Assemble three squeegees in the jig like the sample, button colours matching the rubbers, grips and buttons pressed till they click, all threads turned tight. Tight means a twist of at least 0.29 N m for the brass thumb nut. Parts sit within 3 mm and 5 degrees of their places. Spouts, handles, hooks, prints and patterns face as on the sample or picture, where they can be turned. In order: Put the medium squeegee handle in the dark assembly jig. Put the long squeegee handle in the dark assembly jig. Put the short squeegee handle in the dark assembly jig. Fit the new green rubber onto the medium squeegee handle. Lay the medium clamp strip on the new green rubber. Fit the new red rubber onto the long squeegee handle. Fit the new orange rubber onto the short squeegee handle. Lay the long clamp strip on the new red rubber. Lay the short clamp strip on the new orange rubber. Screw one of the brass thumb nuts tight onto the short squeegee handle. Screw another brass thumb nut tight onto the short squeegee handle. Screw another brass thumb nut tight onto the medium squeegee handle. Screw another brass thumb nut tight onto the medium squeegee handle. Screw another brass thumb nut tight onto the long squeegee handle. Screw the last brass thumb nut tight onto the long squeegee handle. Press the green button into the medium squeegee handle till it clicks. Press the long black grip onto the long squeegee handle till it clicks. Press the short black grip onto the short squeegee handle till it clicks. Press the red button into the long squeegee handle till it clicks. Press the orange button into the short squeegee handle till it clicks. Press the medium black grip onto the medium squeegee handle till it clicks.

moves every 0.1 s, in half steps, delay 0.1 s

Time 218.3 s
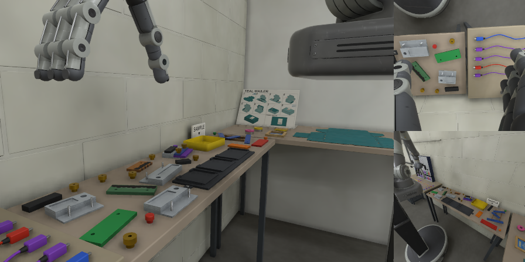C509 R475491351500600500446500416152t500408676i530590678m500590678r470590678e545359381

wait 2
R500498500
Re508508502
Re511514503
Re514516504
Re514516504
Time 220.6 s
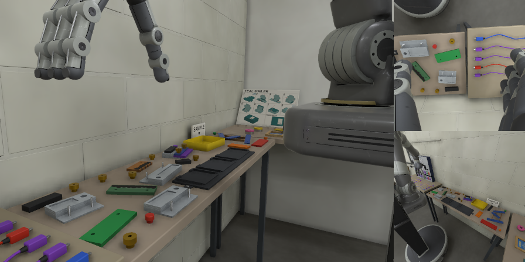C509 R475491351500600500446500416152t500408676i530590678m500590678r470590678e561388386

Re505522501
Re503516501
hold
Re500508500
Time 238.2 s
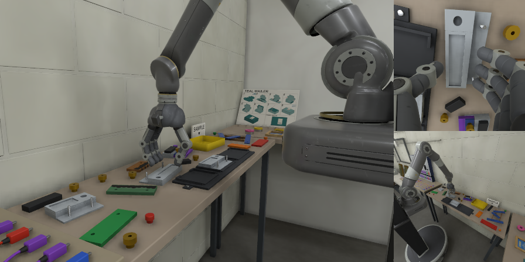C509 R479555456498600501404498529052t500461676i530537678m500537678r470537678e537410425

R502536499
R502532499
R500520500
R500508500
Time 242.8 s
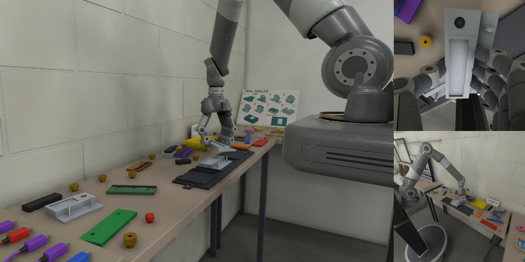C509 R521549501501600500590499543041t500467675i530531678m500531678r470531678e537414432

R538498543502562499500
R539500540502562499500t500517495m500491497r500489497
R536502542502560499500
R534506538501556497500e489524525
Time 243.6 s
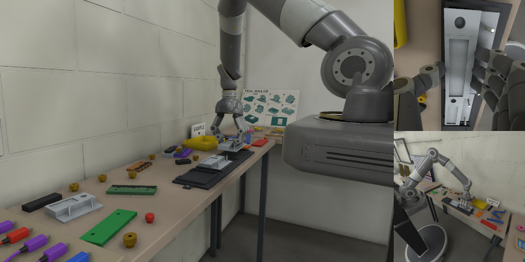C509 R536553519502600499590497457041t500466675i530531678m500531678r470531678e531424441

R500514500
hold
R501498497
hold
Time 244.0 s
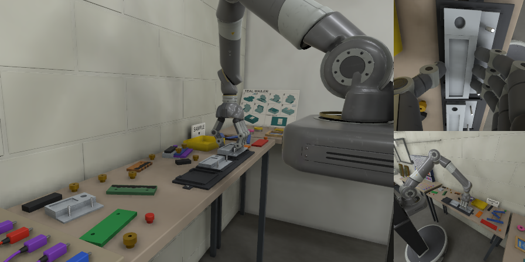C509 R537557519503600499589497455041t500466675i530531678m500531678r470531678e530426443

hold
R499496498496500498500
R497496495494500497500
R496502498494500497500
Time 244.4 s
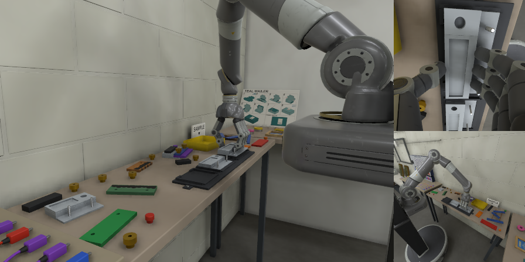C509 R537557519503600498589496455041t500466675i530531678m500531678r470531678e530426443

R498506501496500498500
R500506500496500498500
R500504500
R502502503
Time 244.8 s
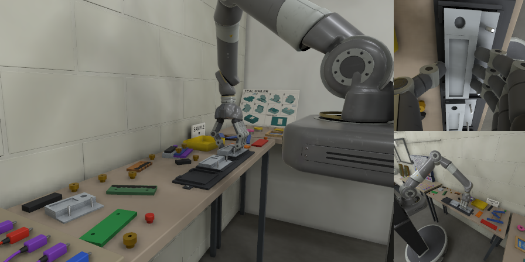C509 R536558519505600494589493455041t500466675i530531678m500531678r470531678e528429444

R502500503502500499500
R501500502503500498500
R499502498505500497500
R496502500
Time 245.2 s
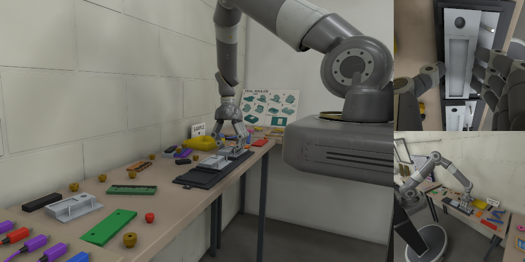C509 R536559519506600494589492455041t500466675i530531678m500531678r470531678e528430445

R494500501
R497498499504500502500
R501500497505500504500
R502502496503500505500
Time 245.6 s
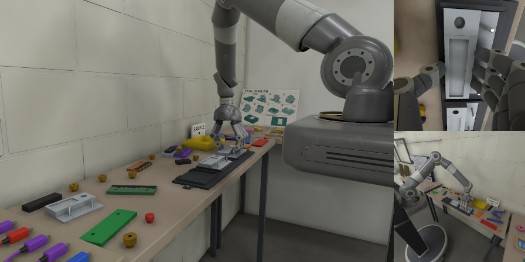C509 R536560519506600497589493455041t500466675i530531678m500531678r470531678e527429444

R502506499
hold
hold
R501502497t500513497i500493498m500493498r500491498
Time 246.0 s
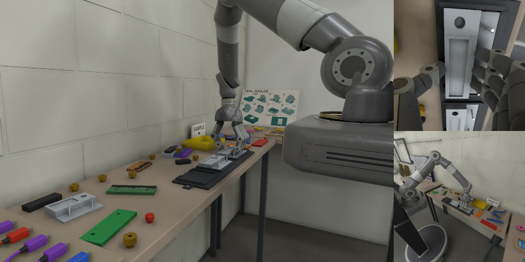C509 R536560519504600498589496455041t500466675i530531678m500531678r470531678e528429444

Rt500504499i500498499m500498499r500497499
Rt500499500i500501500m500501500r500501500
Rt500498500i500502500m500502500r500503500
Rt500497500i500503500m500503500r500504500
Rt500497500i500504500m500504500r500504500
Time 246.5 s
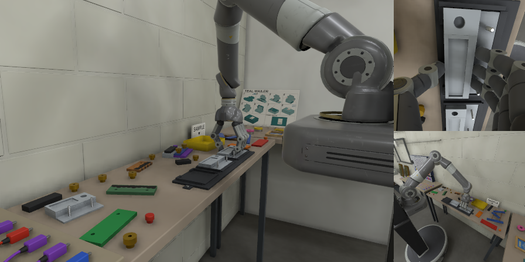C509 R536560519504600498589496455046t500464676i530533678m500533678r470532678e528429444

R500500500
Rt500499500i500503500r500503501
Ri500501500
R500492500r500502501
R500484500r500502500
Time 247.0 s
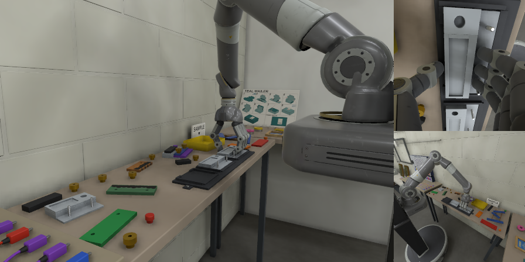C509 R536560519504600498589496455051t500462676i530536678m500536678r470535678e528429444

R500472500
R500462500t500499500i500501500m500501500
R500466500
R500478500
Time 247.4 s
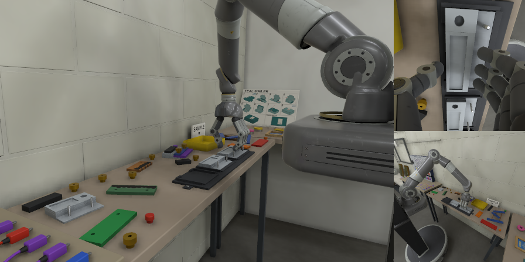C509 R536555519504600499589496455051t500462676i530536678m500536678r470537678e529425441

R500490500
hold
hold
hold
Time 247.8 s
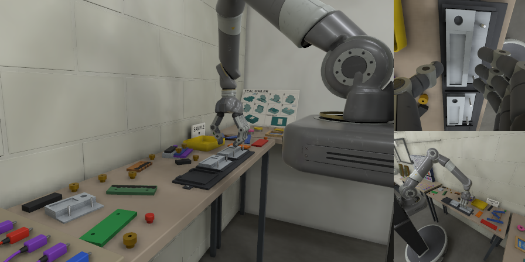C509 R536552519504600498589496455052t500461676i530537678m500537678r470537678e530424440

Rt500497501i500505502m500503501r500505501
Rt500484505i500523503m500516504r500523503
Rt500465505i500556497m500535504r500554498
Rt500453500i500572484m500543501r500570485
Rt500459495i500553483m500536496r500561477
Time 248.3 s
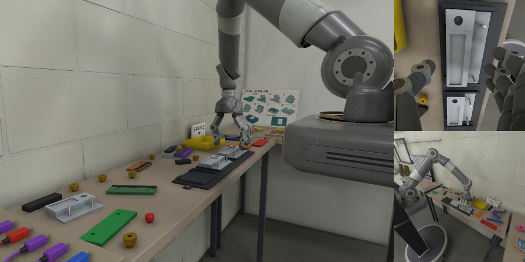C509 R536552519504600498589496455083t500447680i530562681m500553682r470562681e530424440

Rt500476495i500529484m500521496r500530485
Rt500489496i500515488r500513491
Ri500511491r500507494
Ri500506495
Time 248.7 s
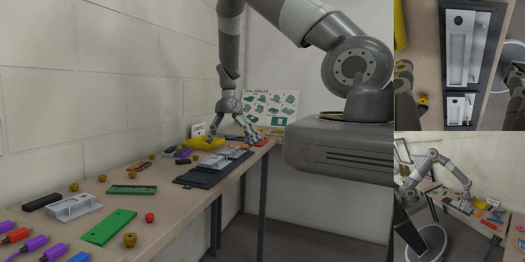C509 R536552519504600498589496455152t500409677i530618662m500590679r470619662e530424440

R500496500t500507500i500503498m500492500
R499490498t500511500m500488500
R491488489t500511499m500490499
R477490472t500509499m500490499
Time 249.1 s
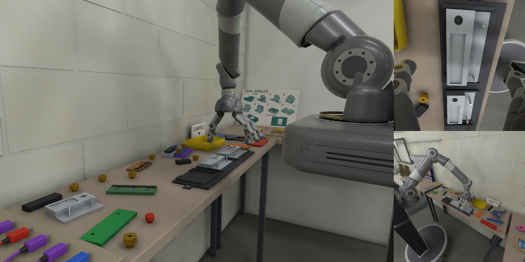C509 R536550518504600498589496455141t500416677i530625657m500580679r470624657e530424440

R458494450500502500500t500507499m500490499
R440496431t500507500m500489500
R428498415500502500500t500507500m500488500
R423500406500504500500t500507500m500488500
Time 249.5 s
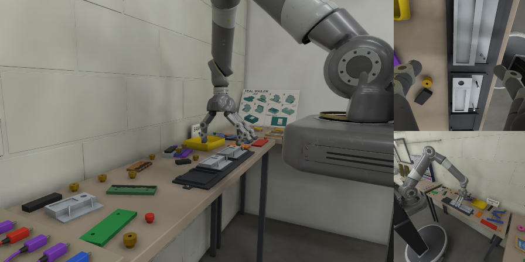C509 R527549509504600499589496454122t500424676i530625657m500569678r470624657e528420431

R422500404t500507500m500488500
R421500407498502501500t500508500m500488500
R420500405498502501500t500508500m500488500
R420500405500502500500t500509500m500488500
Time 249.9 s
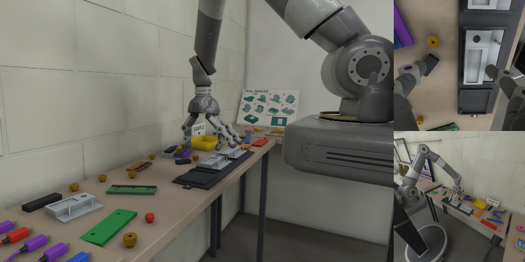C509 R507549485503600499587497452096t500433676i530625657m500553678r470624657e524416415

R420500405500504500500t500510500m500489500
R420500405t500510500m500495500
R420500405498502501500t500510500m500496500
R420500405498502501500t500509500e494504446
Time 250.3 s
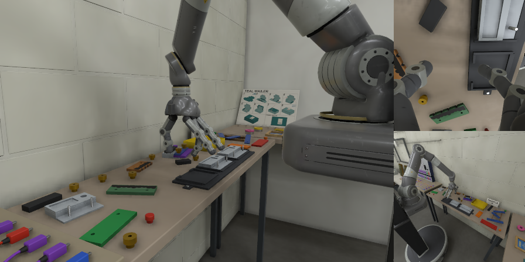C509 R489549464503600499586497450075t500444676i530625657m500542678r470624657e521416399

R420500405498502501500t500511500
R421500407498502501500t500500499m500498500
R421500407500502500500t500507499i500497503m500487498r500497503
R420500405500504500500t500503500i500499500m500499500r500501500
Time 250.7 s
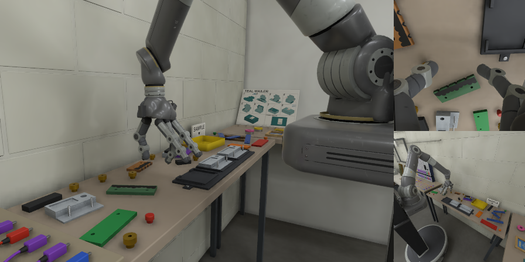C509 R472549443503600499585496448065t500451676i530625657m500540678r470624657e519418386

R420500405t500505500
R421500407499502503500t500504500i500501499m500506501r500501499
R420500405499502503500i500503497
R420500405499502503500i500503497
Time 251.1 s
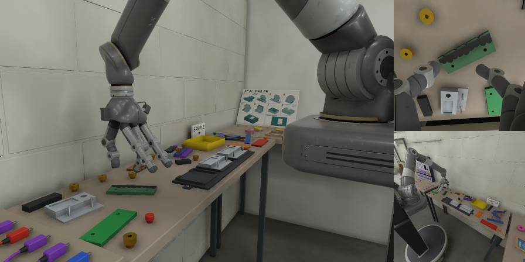C509 R456549425503600499584497446059t500456676i530620661m500538678r470624658e516423373

R421502407498502501500i500505496r500502498
R426504411498502501500i500503497e481548451
R437508426501502502500e482552448
R454512444i500505496e484548456
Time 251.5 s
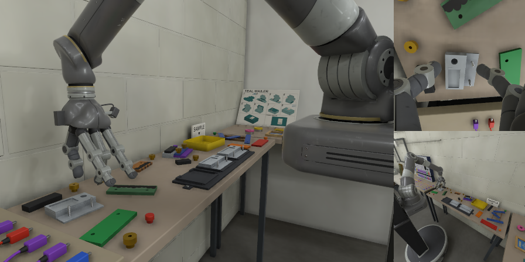C509 R437550402503600498583497444059t500458676i530620661m500539678r470623659e512432363

R472516468i500503497e489536472
R489520488e491522489
R498518501i500505496e495510499
Ri500505496e498502501
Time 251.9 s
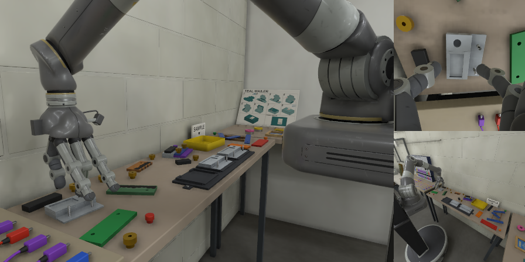C509 R431554395503600499583497444059t500458676i530619662m500539678r470623659e509441356

hold
Ri500503497
hold
R500504500
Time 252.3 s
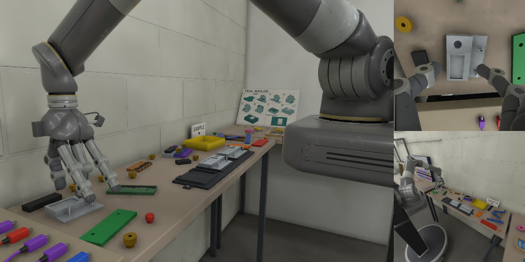C509 R431554396502600499583498444059t500458676i530624658m500539678r470623659e509441356

R500512500
R500522500500502500500
R502534499
R502534499
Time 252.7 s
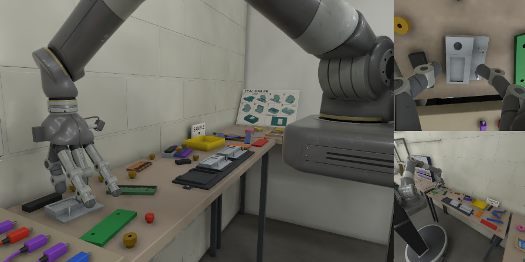C509 R431557396502600499582498443059t500458676i530625657m500539678r470623659e508443356

R500526500
R500514500
hold
hold
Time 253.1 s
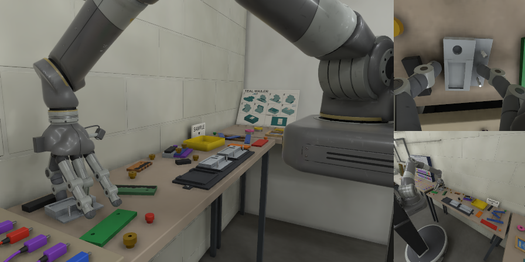C509 R431562395502600499582497443058t500458676i530625657m500539678r470623659e506445356

hold
Rt500508500m500492500r500502498
R501504502t500502500m500497500
Rt500508499i500495504m500487498r500499500
Rt500514496i500493506m500477494r500496503
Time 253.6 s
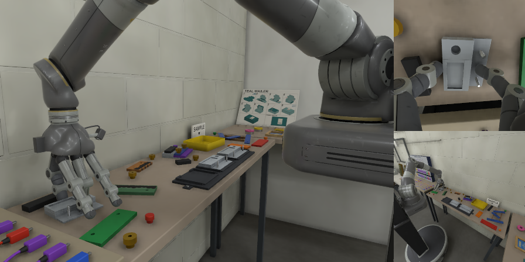C509 R432562395502600498582497443053t500461676i530625657m500537678r470622660e506446356

Rt500519495i500493506m500472492r500494505
R500502500i500492506m500478493r500494504
Rt500520495i500492506m500475492r500495503
Ri500492506r500496502
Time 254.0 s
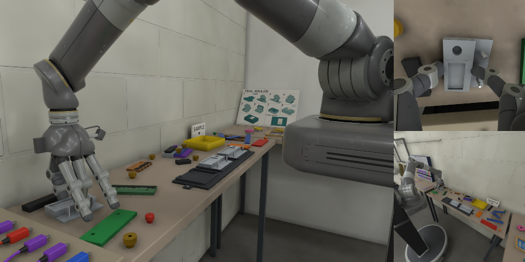C509 R431563396502600499582497443041t500464675i530615664m500529676r470611668e506446356

Ri500492505
Ri500492505r500503498
R500496500i500492505
R500484500i500492505
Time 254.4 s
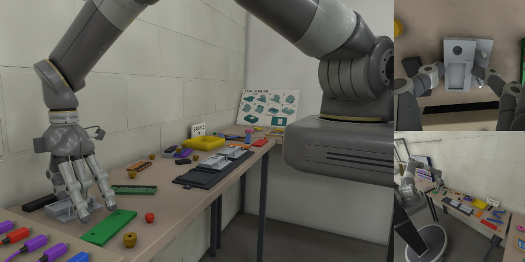C509 R431563396502600499582497443041t500465675i530606671m500529676r470604673e506446356

R508466507
R522452518500498500500
R542452533
R566466550500496500500
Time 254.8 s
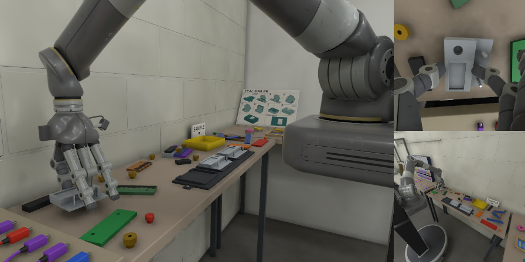C509 R435555398502600499583498444041t500466675i530599675m500530677r470605672e509441356

R582482563
R592492572499496498500m500473491r500503498
R594498575499494498500
R597498576500494500500
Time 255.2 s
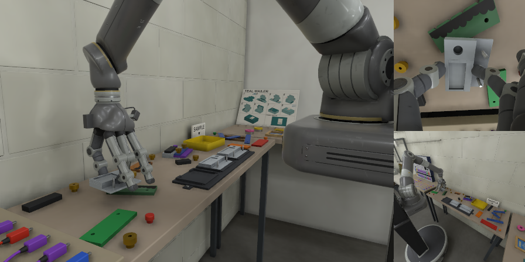C509 R451552410502600499584498446041t500466675i530599675m500530677r470605672e515429361

R596498574500496500500
R596498574501496497500
R596500574501496497500
R596500574501496497500
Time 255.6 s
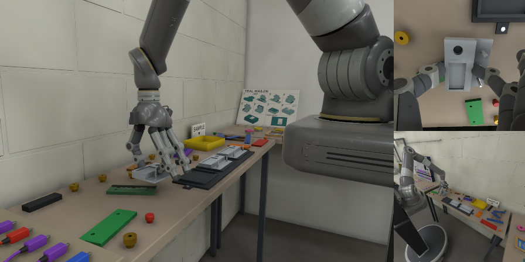C509 R475552429502600498587498450041t500466675i530599675m500530677r470605672e520420370

R593500574501494497500
R588502569
R575506558500496500500
R554510543
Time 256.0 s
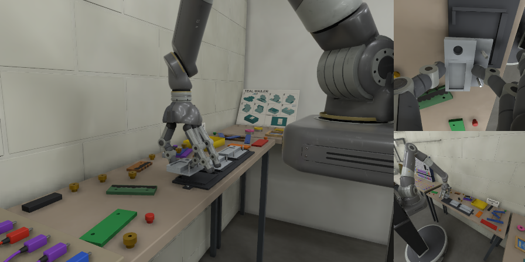C509 R493552443502600499588498453041t500466675i530599675m500530677r470605672e524414381

R532516523
R512520509
R504516502
R500506500
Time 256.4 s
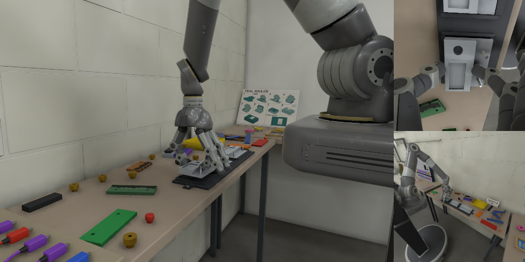C509 R501556449502600498589498454041t500466675i530599675m500530677r470605672e523414388

hold
hold
hold
R500498500496500498500
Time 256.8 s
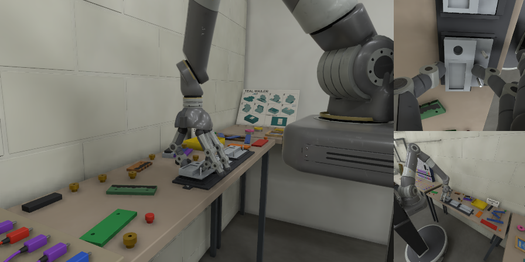C509 R501557449502600499589498454041t500466675i530599675m500530677r470605672e522414388

R500498500494500497500
R498502501495500499500
R498506501495500499500
R500508500
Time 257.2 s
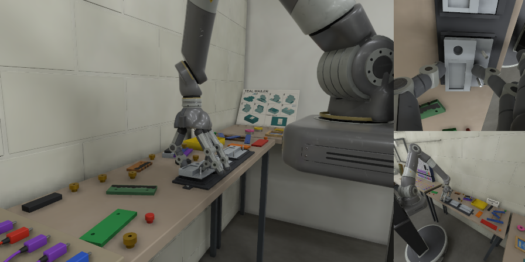C509 R501557449504600495589494454041t500466675i530599675m500530677r470605672e521415389

R501506502497500499500
R501502502
R502500503502500499500
R500502500507500496500
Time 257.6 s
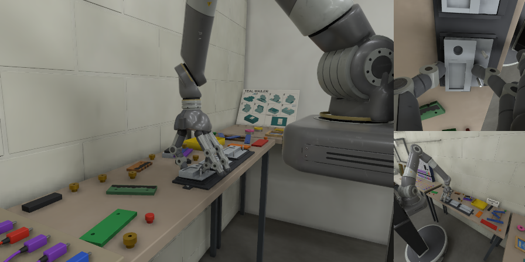C509 R501559449504600493589493454041t500466675i530599675m500530677r470605672e520417391

R498502497509500495500
R496502500507500496500
R495500503
R497500502502500503500
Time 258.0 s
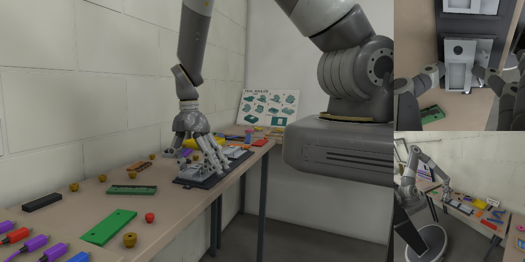C509 R500559449507600498589493454041t500466675i530599675m500530677r470605672e518418387

R500502500504500507500t500517496m500472490
R502504499
R501504497
hold
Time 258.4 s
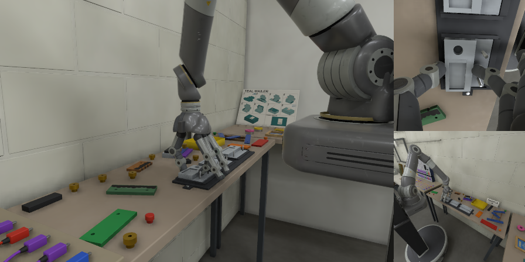C509 R500560449504600500589496454041t500466675i530599675m500530677r470605672e519417387

R500500500
hold
hold
R500500500t500513497m500478493r500502499
Rt500504499m500492498r500501500
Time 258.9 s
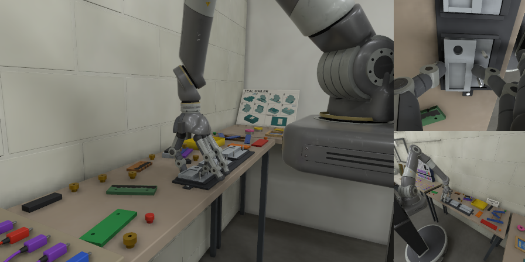C509 R500560449504600500589496454041t500466676i530599675m500530677r470605672e519418387

Rt500499500m500501500
Rt500498500m500502500
Rt500497500m500503500
Rt500497500m500503500
Rt500497500i500502499m500503500r500502499
Rt500498500
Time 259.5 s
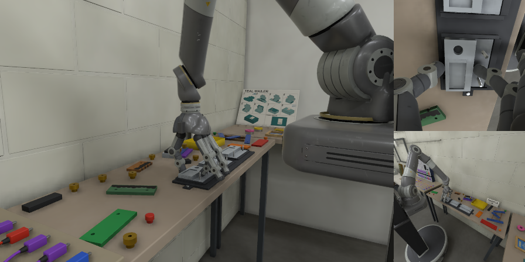C509 R500560449504600500589496454048t500462676i530599675m500534677r470605672e519418387

Rt500499500
R502492499
R502482499m500501500
R500470500i500511493r500508494
